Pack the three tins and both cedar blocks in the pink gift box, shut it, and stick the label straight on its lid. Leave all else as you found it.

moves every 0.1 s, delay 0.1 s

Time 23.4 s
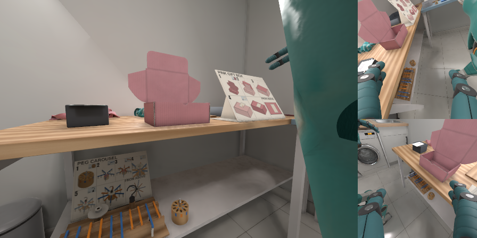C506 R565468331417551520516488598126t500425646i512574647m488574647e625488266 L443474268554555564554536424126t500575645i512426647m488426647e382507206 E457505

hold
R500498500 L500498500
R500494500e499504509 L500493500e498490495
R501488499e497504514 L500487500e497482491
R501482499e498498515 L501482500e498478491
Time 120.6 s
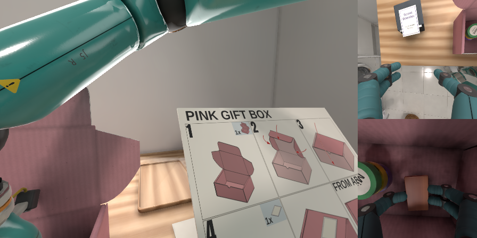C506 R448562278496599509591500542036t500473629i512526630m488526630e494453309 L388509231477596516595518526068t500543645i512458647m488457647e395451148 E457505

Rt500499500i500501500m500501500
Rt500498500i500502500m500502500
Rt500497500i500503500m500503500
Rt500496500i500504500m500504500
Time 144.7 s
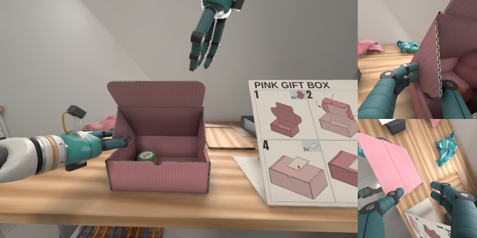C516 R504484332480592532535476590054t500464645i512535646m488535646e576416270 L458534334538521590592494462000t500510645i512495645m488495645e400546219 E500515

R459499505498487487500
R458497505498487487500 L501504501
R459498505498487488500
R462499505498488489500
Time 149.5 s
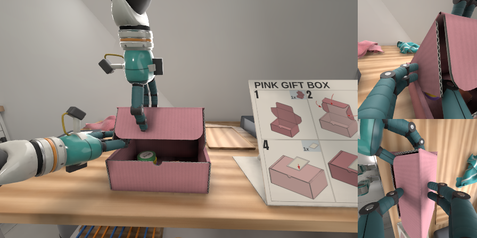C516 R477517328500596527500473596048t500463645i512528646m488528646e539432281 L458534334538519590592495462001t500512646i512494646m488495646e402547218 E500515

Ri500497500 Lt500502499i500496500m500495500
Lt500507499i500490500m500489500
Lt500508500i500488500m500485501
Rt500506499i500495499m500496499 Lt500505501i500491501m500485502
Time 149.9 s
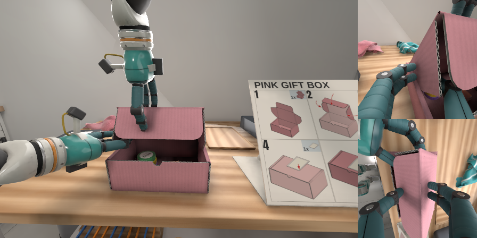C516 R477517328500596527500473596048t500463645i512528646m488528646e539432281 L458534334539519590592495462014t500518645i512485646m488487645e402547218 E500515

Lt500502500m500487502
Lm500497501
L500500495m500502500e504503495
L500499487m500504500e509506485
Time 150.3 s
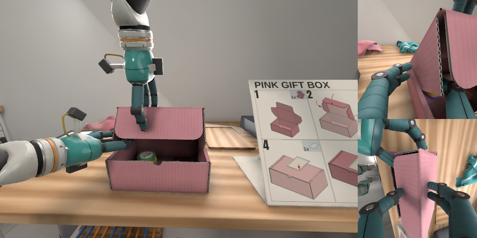C516 R477517328500596527500473596047t500463645i512528646m488528646e539431281 L458535333539520590592495461023t500520645i512481647m488478647e403547217 E500515

L498498478e512508475
L497497471e515509467
L495498471499499500500e515507467
L492497478498499500500e510504476
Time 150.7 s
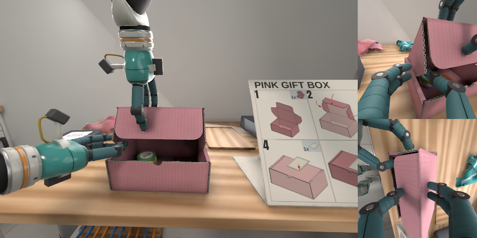C516 R477517328500596527500473596046t500464645i512528646m488527646e539432281 L457534322538520590592494462022t500520645i512481647m488481647e409551204 E500515

L485495488497500500500e502501488
L476494497494500500500e488496500
R500502499502500500500 L466490502492500500500e472488510
R500505497504500500500 L458489504490500500500e460480514
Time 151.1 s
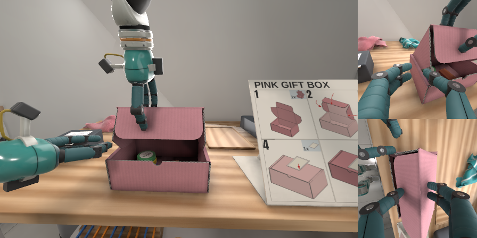C516 R477517327500596528500472596046t500464645i512527646m488527646e539431281 L447531319538528588592492462022t500520645i512481647m488481647e404549203 E500515

R500509494508500499500 L456489505489500500500e458476514
R500512491512500499500 L458488505490500500500e463475513
R500515489514500500500 L465490504492500500500
R500517489515500500500 L476493502494500500500
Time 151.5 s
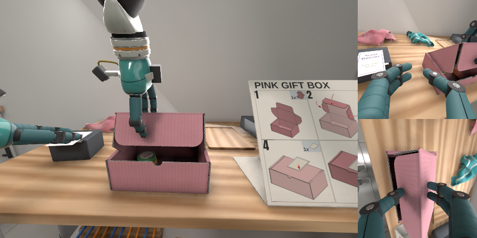C516 R477522324500590544500456590045t500465645i512527646m488527646e534426276 L429526320539540583592486464022t500520645i512481647m488481647e387539208 E500515

R500517490515500499500 L486496502
R501517491514501499500 L495498501499500500500
R501514494512501500500e477503490 L499500500
R501510496508500500500e490505498
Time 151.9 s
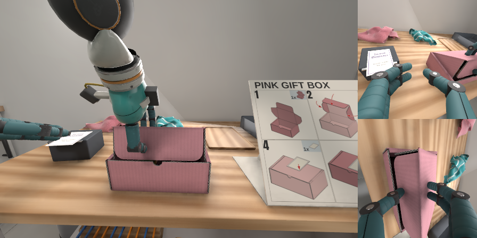C516 R477528321500579562500438579045t500465645i512527646m488527646e521424269 L425525320539542582592485464022t500520645i512481647m488481647e384536209 E500515

R501506498505500500500e497505502
hold
hold
hold
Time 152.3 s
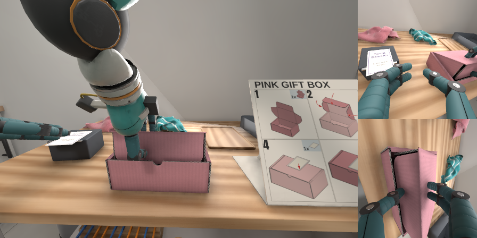C516 R477529321500576565500435576045t500465645i512527646m488527646e520425270 L425524320539542582592485464022t500520645i512481647m488481647e384536209 E500515

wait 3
L500501501
hold
hold
L501501500
hold
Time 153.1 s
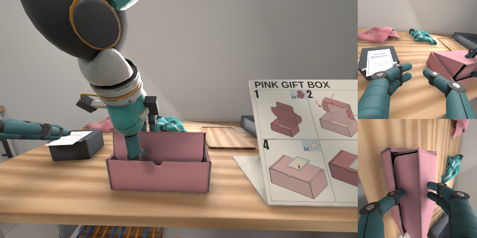C516 R477529321500576565500435576045t500465645i512527646m488527646e520425270 L425525321539542582592485464022t500520645i512481647m488481647e384536209 E500515

Ri500497500m500497500 Lt500504500i500496500m500496500
R501501499497500500500t500501500i500499500m500499500 L499501501499497498500
R501500499493500500500t500499500i500501500m500501500 L497502501498495495500m500497500
R501500498488500500500t500498500i500502500m500502500 L496503501498492492500
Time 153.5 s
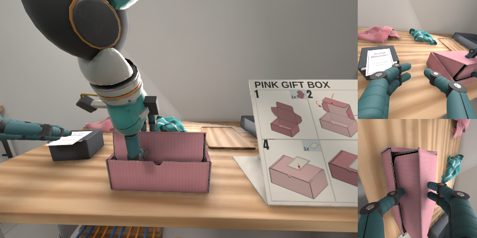C516 R477529320500578563500437578047t500464645i512529646m488528646e522425271 L425525321538542582593482467028t500523645i512478647m488478647e386537209 E500515

R501499497484500500500 L495504502497489490500
R500500496482500501500 L495504502497488488500
R500501496482500501500t500502500 L495504502497488487500
R500502497481500501500i500497499m500497499 L495505502496488488500
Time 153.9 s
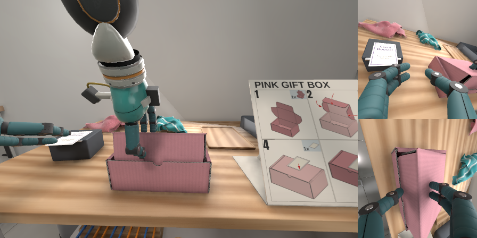C516 R477529319500590543500457590052t500463645i512532647m488532646e532428277 L423527322531540586592466482030t500524645i512477647m488477647e393543207 E500515

R500502498481500500500 L495505502496487488500
R500504499483500500500i500496499m500496499 L494505503496487487500
R500505499484500501500 L494505502496487487500
R499507499486500501500 L494504502497487488500
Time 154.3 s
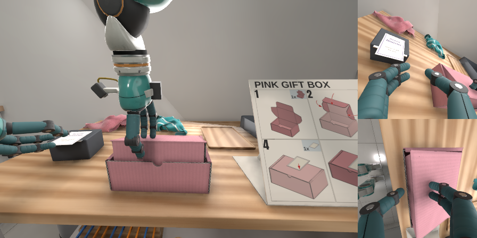C516 R477530317500598517501483598049t500465645i512531646m488531646e539438284 L420529323523540589585448502030t500524645i512477647m488477647e403548208 E500515

R499509498489499500500i500497500m500497500 L495504502497488488500
R499510498491499500500i500497500 L495505502496488488500
R500511498493500500500 L494505502496487487500
R500511499495500500500 L494504503497487487500
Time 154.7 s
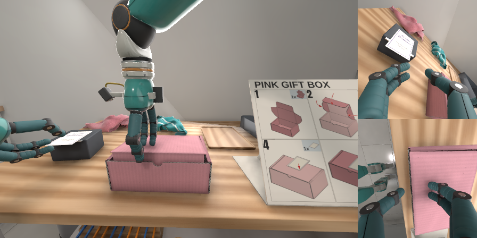C516 R477533316500600501500499600047t500465645i512529646m488529646e540445287 L418531324514542590572433520030t500524645i512477647m488477647e412552210 E500515

R500510499496500500500i500499500 L494505503496487488500
R500506500i500501500 L495505502496487488500
R500503500 L495504502497488488500e525504510
Ri500502500 L494504502496488488500e524503511
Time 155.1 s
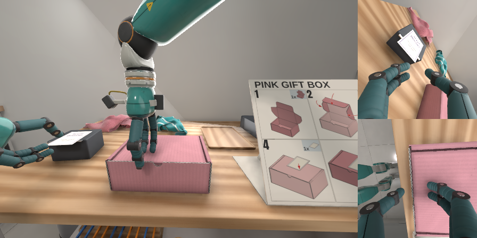C516 R477536316500600497500503600046t500465645i512528646m488529645e540448288 L415533325505545589552422536030t500524645i512477647m488477647e422554214 E500515

L495505503496487488500e520502512
Ri500502501m500500501 L495505503496487488500e512501510
L494503503497488488500e470494500
Ri500503501 L494502504498488488500e426482491
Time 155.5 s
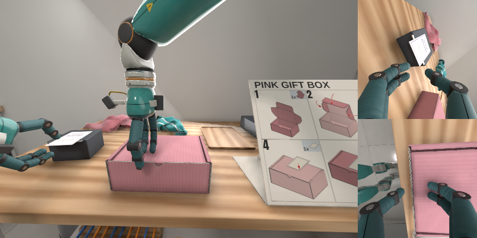C516 R477536316500600497500503600046t500465645i512528646m488528646e539448288 L412535326497549587528417548030t500524645i512477647m488477647e422554217 E500515

L494505502497488488500e418472493
Rm500501500 L495505502497489488500e440472500
L495504503497490488500e465480505
L496503502497492490500e485490506
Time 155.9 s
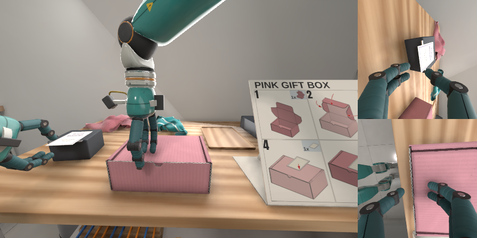C516 R477536316500600497500503600047t500465645i512529646m488529646e540448288 L410537327491554583504417555030t500524645i512477647m488477647e396544216 E500515

Rm500501500 L497502501498494494500e496497505
L499501501499497497500
Ri500503501m500502501
hold
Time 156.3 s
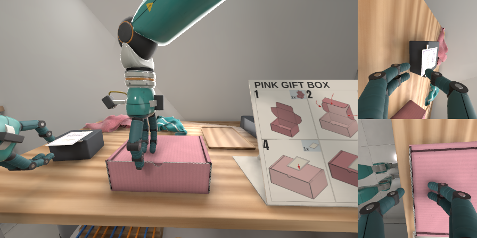C516 R477536316500600497500503600047t500465645i512529646m488529646e540448288 L408538327490557581493418557030t500524645i512477647m488477647e395543218 E500515

hold
hold
R500493501 L498502508
R501483501i500503500m500502500e501488497 L496504516
R505478503i500504500m500504500 L496504520
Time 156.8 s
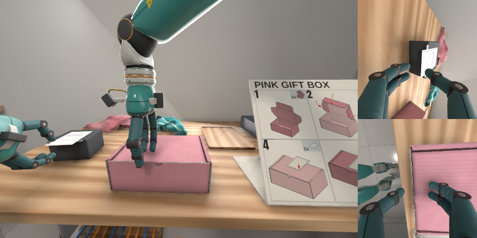C516 R477533316500600497500503600049t500465645i512531647m488530646e540446288 L408539331490557581493418557030t500524645i512477647m488477647e395542220 E500515

R512480505i500502500 L496504520
R523485510 L498503517
R533489515 L499501513
R539492517 L500501507
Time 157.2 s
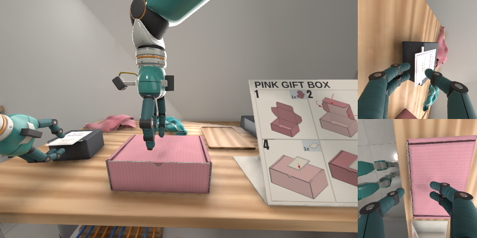C516 R487526320500600497500503600051t500465645i512533647m488533646e548442288 L406540338490557581493418557030t500524645i512477647m488477647e396541226 E500515

R539492517 L500500502
R532494513e521495498
R521496508
R509498504
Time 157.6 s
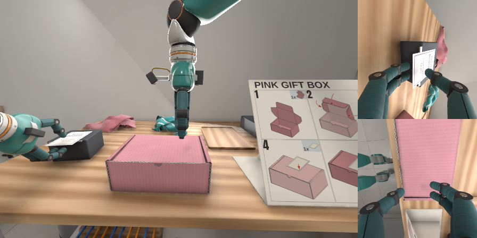C516 R500523326500600497500503600051t500465645i512533647m488533646e558440287 L406540339490557581493418557030t500524645i512477647m488477647e396542226 E500515

L500502500
R500500501
hold
hold
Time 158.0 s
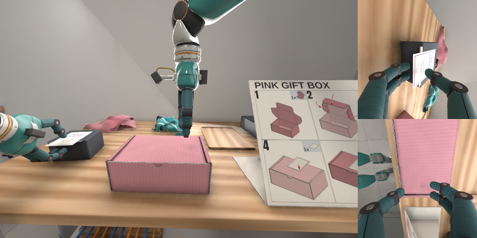C516 R501523327500600497500503600051t500465645i512533647m488533646e559440287 L406540339490557581493418557030t500524645i512477647m488477647e396542226 E500515

hold
Lt500496500i500505500m500505500
L499500500
Lt500496500i500505500m500505500
Lt500496500i500505500m500505500
Lt500496500i500505500m500505500
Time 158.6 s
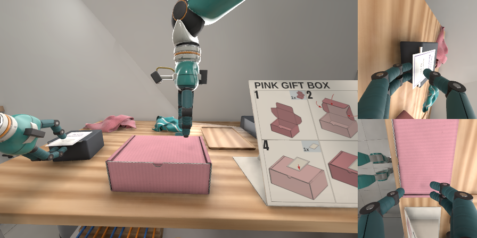C516 R501523327500600497500503600051t500465645i512533647m488533646e559440287 L406540339490557581493418557020t500520645i512482647m488482647e396541226 E500515

Lt500496500i500505500m500505500
Lt500496501i500505500m500505500
Lt500496501i500506500m500505500
Lt500495500i500506500m500505500
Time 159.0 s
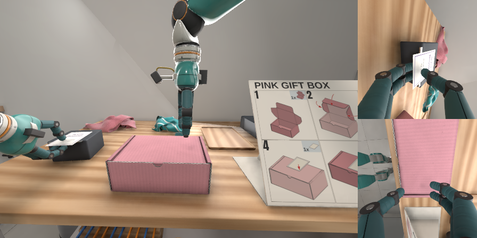C516 R501523327500600497500503600051t500465645i512533647m488533646e559440287 L406540339490557581493418557010t500515646i512488647m488488647e396541226 E500515

Lt500494500i500506500m500505500
Lt500494500i500505500m500506500
Lt500495500
Lt500496498i500504498m500502499
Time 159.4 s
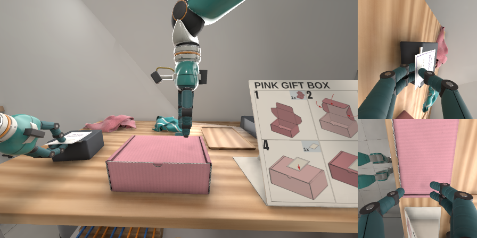C516 R501523327500600497500503600051t500465645i512533647m488533646e559440287 L406540339490557581493418557000t500510646i512493648m488493647e396542226 E500515

Lt500493496i500507496m500505497
Lt500490494i500509495m500508495
Li500508496m500507496
Lt500489495i500509497
